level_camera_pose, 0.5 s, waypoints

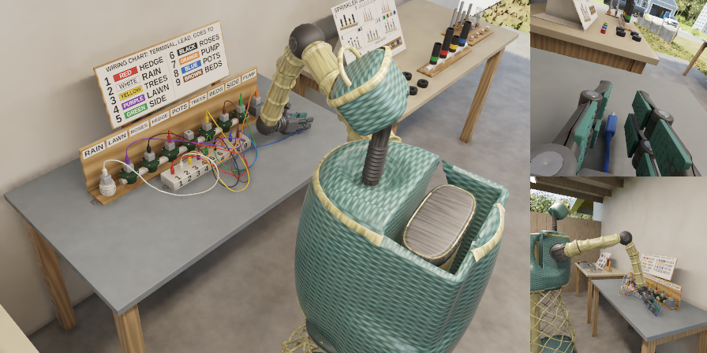R 234 1307 1891, 73 31 61, 64 0 -77, 28. Base. Camera 1355, 3 65 76, 100 -5 0
R559827723573531561564500423028 B500500500

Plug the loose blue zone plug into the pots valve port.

R559831723574531560563500423028
